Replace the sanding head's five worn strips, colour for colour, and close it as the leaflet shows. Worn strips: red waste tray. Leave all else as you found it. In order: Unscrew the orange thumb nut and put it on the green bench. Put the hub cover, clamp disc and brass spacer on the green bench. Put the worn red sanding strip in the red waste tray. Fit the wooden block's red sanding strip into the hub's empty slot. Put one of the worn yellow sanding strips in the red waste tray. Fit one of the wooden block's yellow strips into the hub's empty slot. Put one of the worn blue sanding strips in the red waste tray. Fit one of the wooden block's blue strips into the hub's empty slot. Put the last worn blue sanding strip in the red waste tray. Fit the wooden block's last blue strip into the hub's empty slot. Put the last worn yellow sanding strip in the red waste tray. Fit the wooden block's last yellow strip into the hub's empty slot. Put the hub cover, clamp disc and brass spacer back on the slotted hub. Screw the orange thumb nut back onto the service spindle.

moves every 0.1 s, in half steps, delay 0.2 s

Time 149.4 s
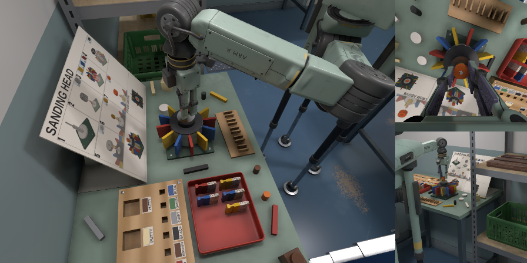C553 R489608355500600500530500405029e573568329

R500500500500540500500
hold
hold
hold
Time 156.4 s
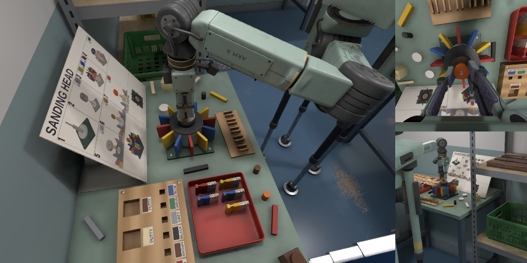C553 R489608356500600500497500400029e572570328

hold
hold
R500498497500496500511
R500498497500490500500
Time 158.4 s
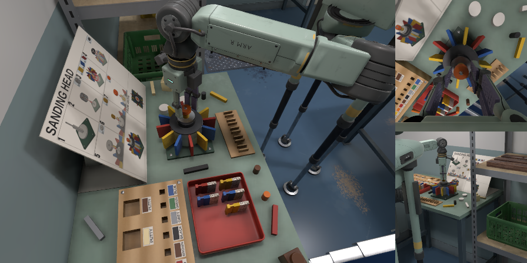C553 R489608355500600500544500590040e575558331

R500500500500378500500e500500500
R500500500500378500500
R500500500500380500500e499504499
R500498500500376500500e499502499
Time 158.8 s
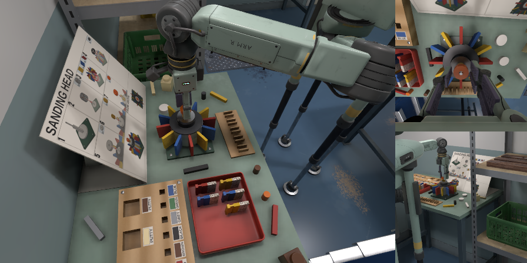C553 R489608356500600500460500591040e575558331

R500500500500378500500e496512496
R500500500500380500500
R500500500500378500500e499504499
R500500500500378500500e500502500
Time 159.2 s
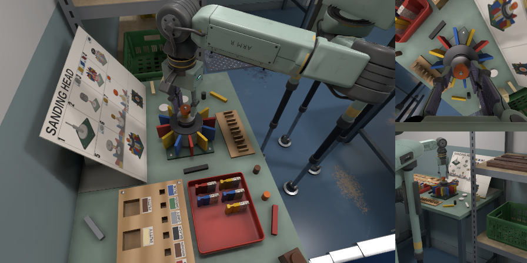C553 R489608355500600500404500527040e575559331

R500502500501378499500
R500500500501382499500
R500498500500404500500e503490503
R500500500500428500500e500510494
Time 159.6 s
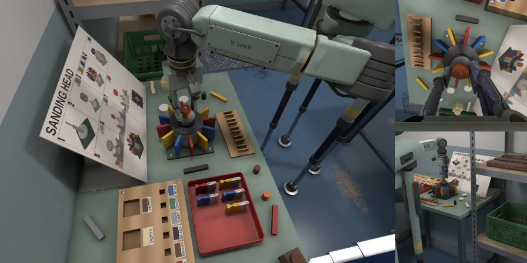C553 R489608355500600500418500443040e576556332

R501502499500462500500
R500500500500486500500
hold
hold
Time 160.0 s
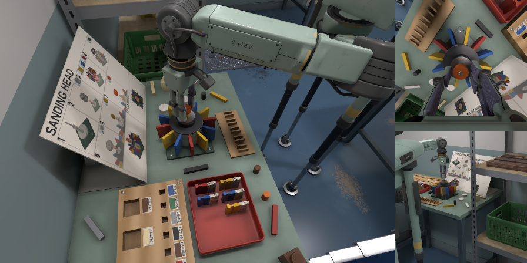C553 R489608355500600500441500419040e576557332

R500500500500504500480
R500500500500510500500
R500500500500534500500
R500500500500562500500
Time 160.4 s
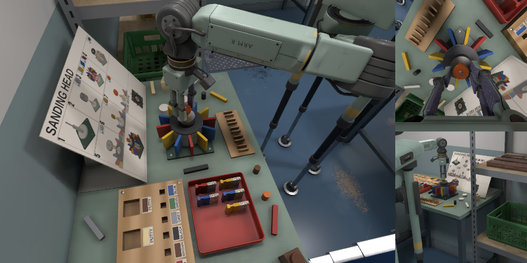C553 R489608355500600500439500421035e575557331

R500500500500590500500
R500500500500610500500e491534489
R500500500500620500500
R500500500500622500500
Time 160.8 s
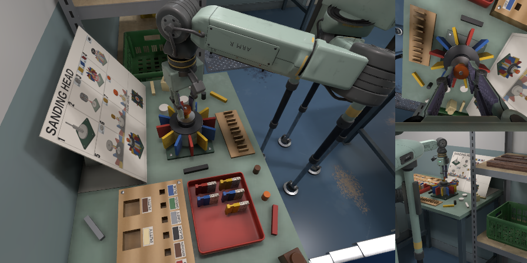C553 R489608355500600500405500469030e574562330

R500500500501624501500
R500500500501624501500
R500500500501622501500e499506499
R500500500500620500500
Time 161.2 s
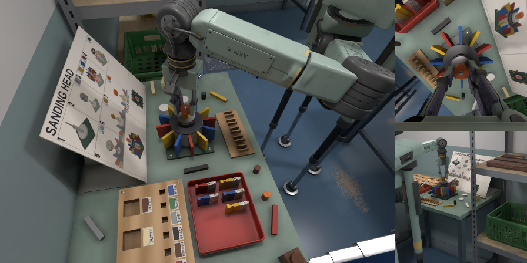C553 R489608355500600500416500554029e572568328

R500500500500622500500e499506499
R500500500500622500500e501494501
R500500500500622500500
R500500500500622500500e501504499
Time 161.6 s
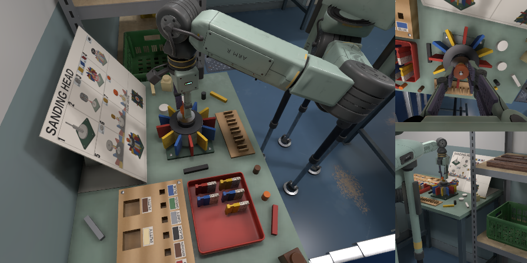C553 R489608355500600500488500599029e573568328

R500500500500622500500e501494501
R500500500500622500500
R500500500500622500500e500502500
R500500500500624500500e501494501
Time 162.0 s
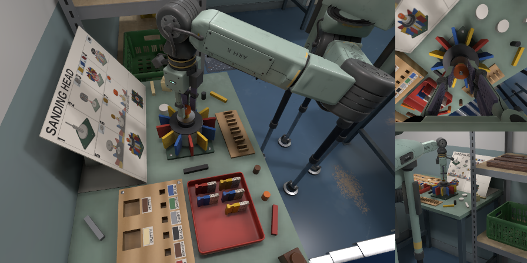C553 R489608355500600500568500573029e572568328

R500500500500624500500
R500500500500622500500e496508499
R500500500500624500500e499496501
R500500500500622500500
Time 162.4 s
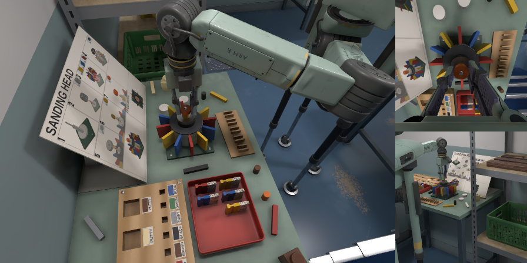C553 R489608355500600500600500493029e572569328

R500500500500622500500e500500500
R500500500500624500500e501494501
R500500500500622500500
R500500500500620500500
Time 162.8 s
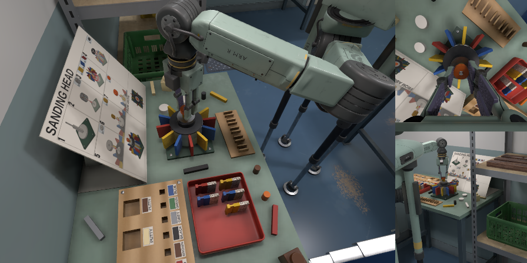C553 R489608355500600500559500419029e573568328

R500500500500598500500
R500500500500572500500
R500500500500540500500
hold
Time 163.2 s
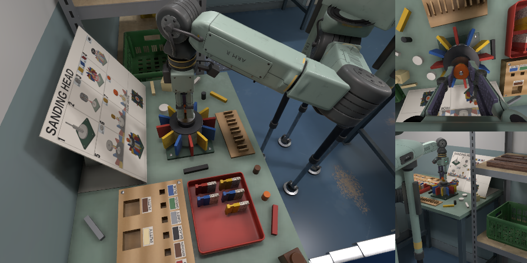C553 R489609355500600500491500400029e571572328

hold
hold
R500500500500498500511
R500498500501492499500
R500498500501468499500
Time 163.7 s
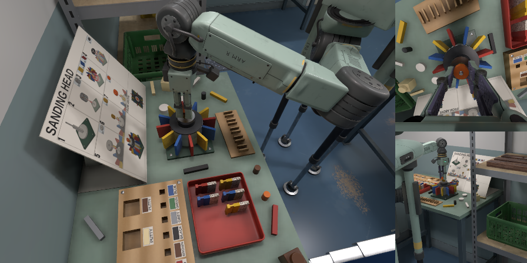C553 R489609355500600500485500401029e571572328

R500500500500440500500
R500500500500414500500
R500500500500396500500
R500500500500386500500
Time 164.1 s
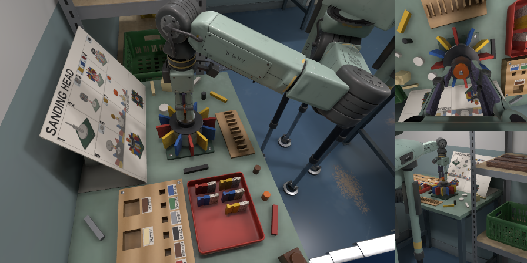C553 R489609355500600500515500401040e572570328

R501500499500384500500e510468507
R500498500500384500500
R500498500500382500500
R500500500500386500500
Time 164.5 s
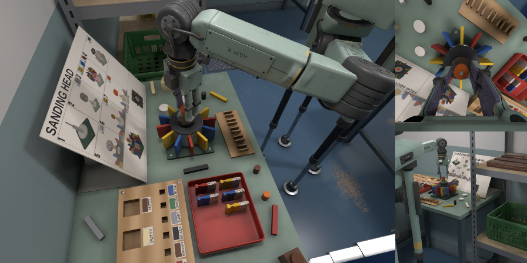C553 R489609355500600500583500444040e574564329

R500500500500382500500
R500500500500384500500e503492503
R500500500500384500500
R500500500500384500500e500506497
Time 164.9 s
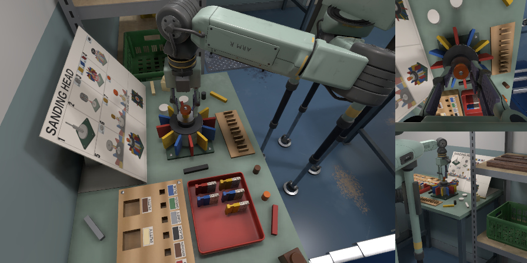C553 R489608356500600500597500524040e575559331

R500498500500384500500e499502499
R500502500500384500500
R500500500500388500500e501502499
R500500500500404500500
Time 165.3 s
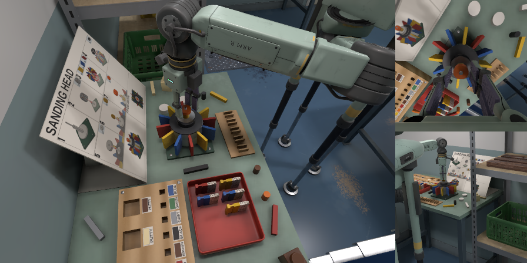C553 R489608356500600500547500588040e575558331

R500502500500430500500
R500500500500462500500
hold
hold
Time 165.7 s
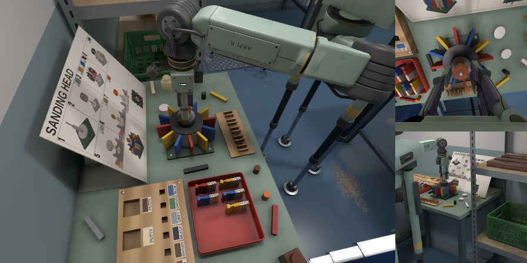C553 R489609355500600500488500599040e575558331

hold
R500500500500504500480
R500500500500510500500
R500500500500532500500
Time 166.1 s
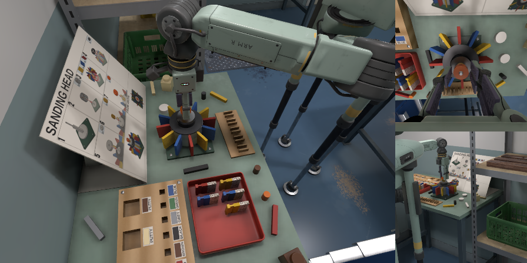C553 R489608356500600500486500599040e575558331

R500500500500558500500
R500500500500586500500
R500500500500604500500
R500500500500614500500
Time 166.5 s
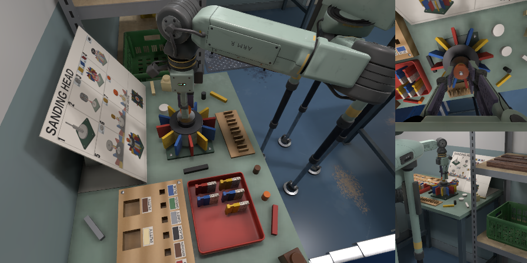C553 R489608355500600500516500599029e575561330

R500500500500616500500
R500500500500618500500
R500500500500618500500
R500500500500616500500e499506499
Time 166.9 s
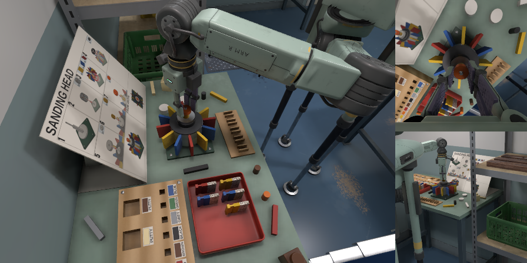C553 R489609355500600500583500555029e573567329

R500500500500620500500e500500500
R500500500500618500500
R500500500500614500500e501496501
R500500500501616501500e504492501
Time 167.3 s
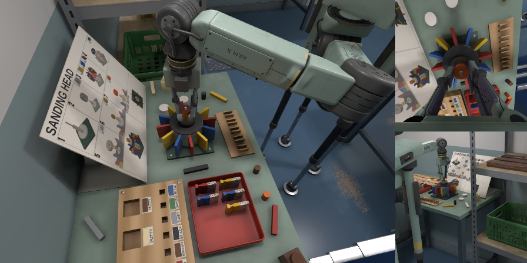C553 R489609355500600500597500475029e572569328

R500500500501616501500
R500500500500618500500
R500500500500614500500e500500500
R500500500500596500500e504488501
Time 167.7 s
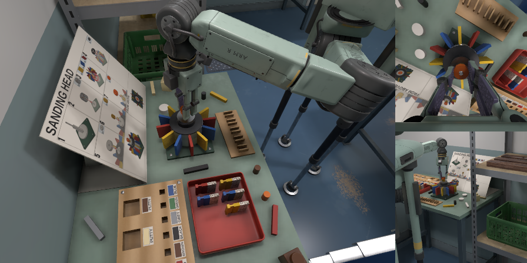C553 R489609355500600500546500411029e572570328

R500500500500570500500
R500500500500484500500
hold
hold
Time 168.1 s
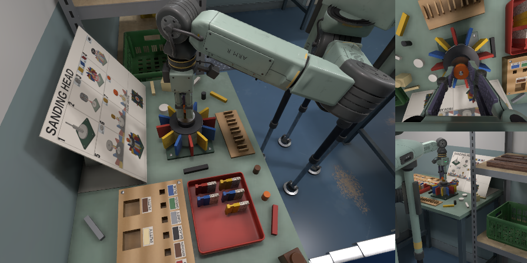C553 R489609355500600500491500400029e573568328

hold
hold
R500500500500498500521
hold
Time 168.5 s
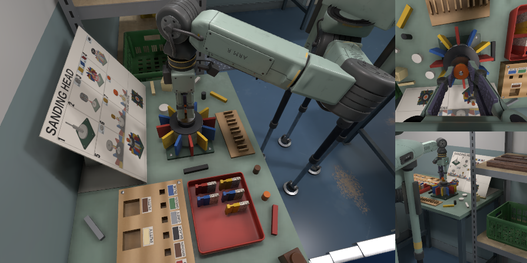C553 R489609355500600500508500400029e573568328

hold
R500500500500500500500
hold
hold
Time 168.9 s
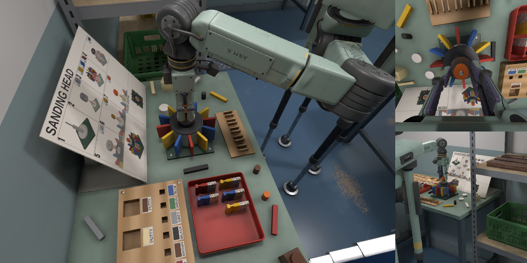C553 R489609355500600500509500400050e573568328

R500496500
R500486500
R500470500
R500442500
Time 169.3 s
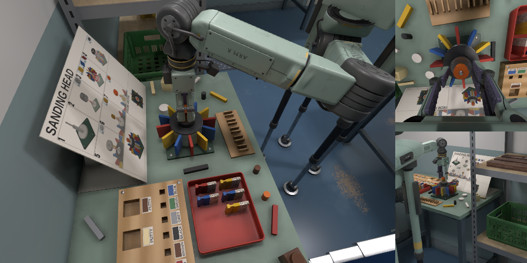C553 R489608355500600500508500400050e573567329

R500420500
R499408501
R499416501
R500436500
